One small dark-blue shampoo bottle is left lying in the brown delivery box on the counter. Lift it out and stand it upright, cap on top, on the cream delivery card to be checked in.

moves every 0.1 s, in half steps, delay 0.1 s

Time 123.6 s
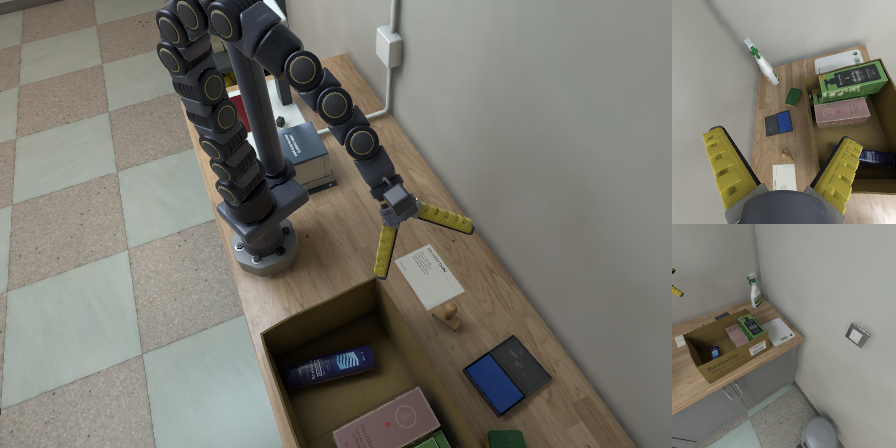C556 R525622320549561438413540471088e466566376

hold
R498504500500498502500
R496512501503494506500
R494526501506490509500
R490538502509484515500
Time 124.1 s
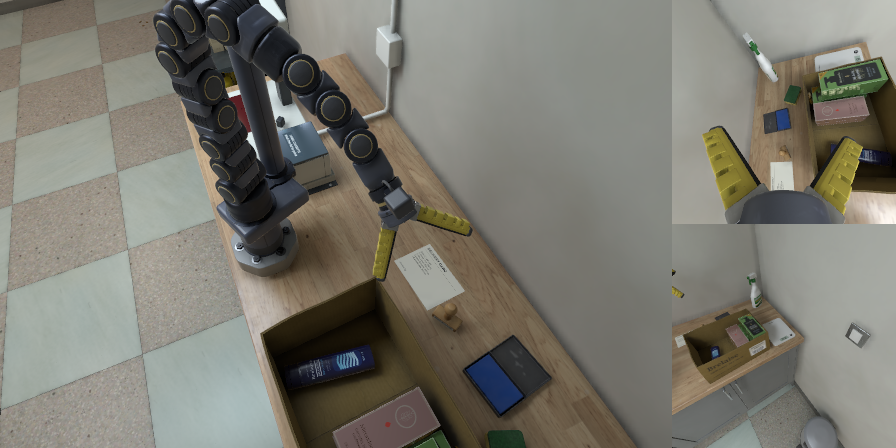C556 R524624321550564442413538468088e465567372

R484550503510480520500
R482556503511478524500
R480560502511476524500
R480562502511476524500
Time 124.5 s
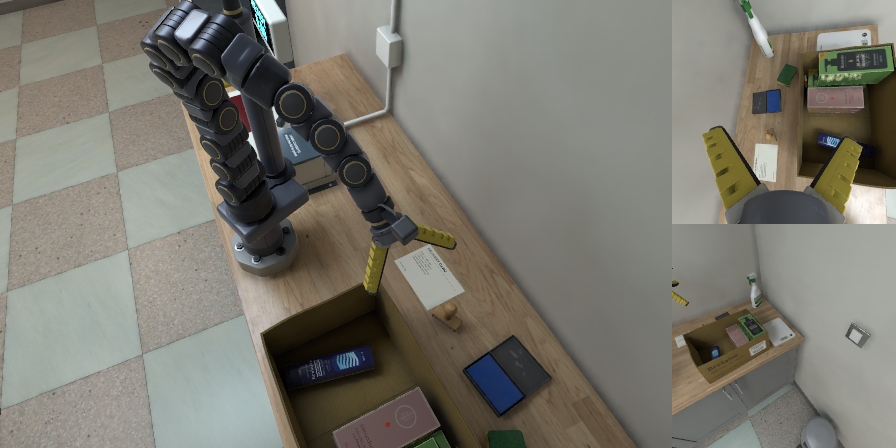C556 R521636321547576455414527456088e460571359

R478566502509476527500
R480566502507474527500
R480566500505474526500
R477568498503474526500
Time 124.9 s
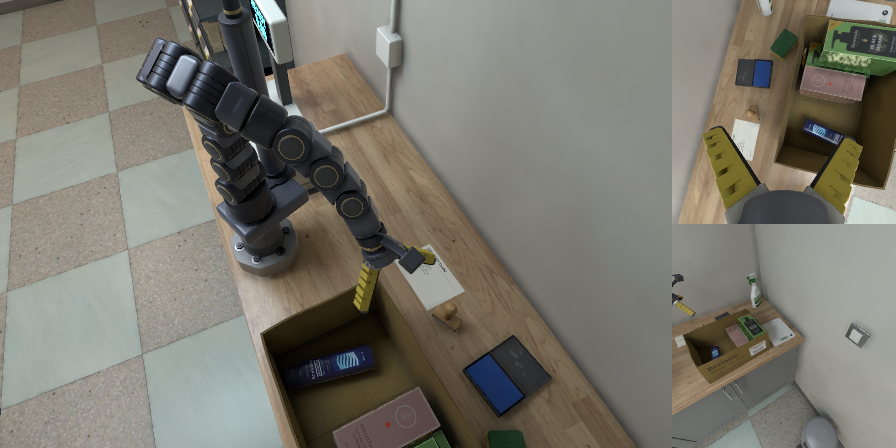C556 R516650321538587467420513441088e460578348

R477570494501474524500
R478570490498472521500
R477570486495470517500
R476572482495466515500
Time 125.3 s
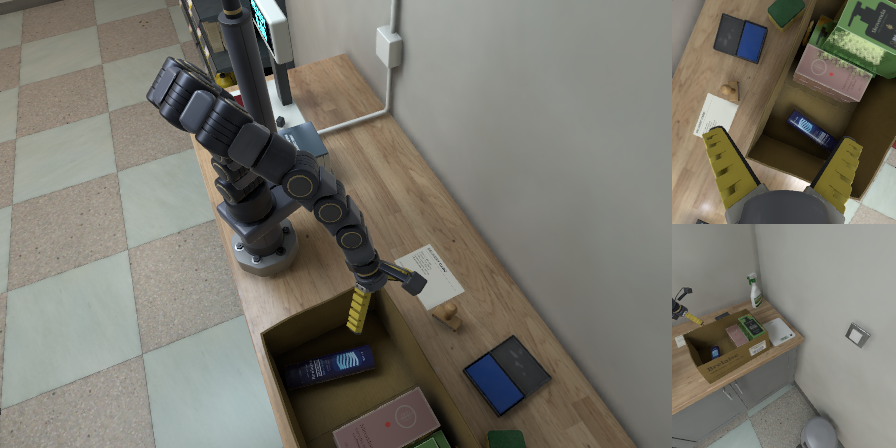C556 R511666319530592473433500426088e464585341

R476566480494466511500
R475560476491466508500
R477554476493464503500
R477550478494464501494
